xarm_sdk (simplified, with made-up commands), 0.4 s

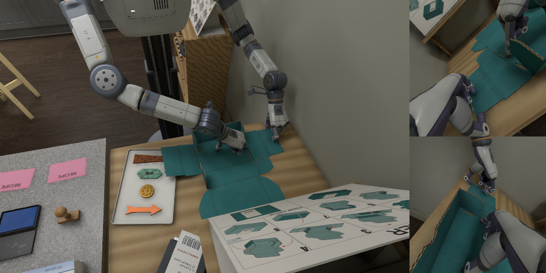R 464 219 13, 0 0 -100, 12 99 0, 71, tips 15 -12 123, 15 105 124, 6 44 74, -10 40 66, -21 39 60. L 421 407 1, 11 -1 -99, -99 9 -11, 28, tips 17 -16 108, 16 -75 108, 6 -43 74, -10 -40 66, -22 -39 59. Base. Camera 899 -7 747, -57 15 -81, 23 97 2
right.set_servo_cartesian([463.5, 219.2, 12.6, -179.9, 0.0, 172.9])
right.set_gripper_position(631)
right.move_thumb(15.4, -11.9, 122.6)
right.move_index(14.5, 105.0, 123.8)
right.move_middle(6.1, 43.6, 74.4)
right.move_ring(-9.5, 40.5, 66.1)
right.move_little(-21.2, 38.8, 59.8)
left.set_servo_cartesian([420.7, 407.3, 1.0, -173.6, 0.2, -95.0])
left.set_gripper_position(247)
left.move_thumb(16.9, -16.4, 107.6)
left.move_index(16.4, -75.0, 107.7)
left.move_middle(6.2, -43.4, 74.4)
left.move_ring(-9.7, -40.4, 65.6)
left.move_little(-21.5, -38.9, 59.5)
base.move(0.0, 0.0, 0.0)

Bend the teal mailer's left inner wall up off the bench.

right.set_servo_cartesian([463.3, 214.2, -5.4, -176.9, -0.3, 173.0])
right.set_gripper_position(498)
right.move_thumb(15.5, -8.2, 123.4)
right.move_index(18.4, 91.1, 126.8)
right.move_middle(6.1, 43.6, 74.5)
right.move_little(-21.0, 38.8, 60.0)
left.set_servo_cartesian([415.2, 408.3, 0.8, -173.2, 0.1, -95.0])
left.set_gripper_position(214)
left.move_thumb(15.2, -19.5, 106.1)
left.move_index(16.4, -74.9, 107.6)
left.move_middle(6.2, -43.4, 74.0)
left.move_ring(-9.8, -40.6, 65.6)
left.move_little(-21.3, -39.0, 59.4)
base.move(0.0, 0.1, 0.0)
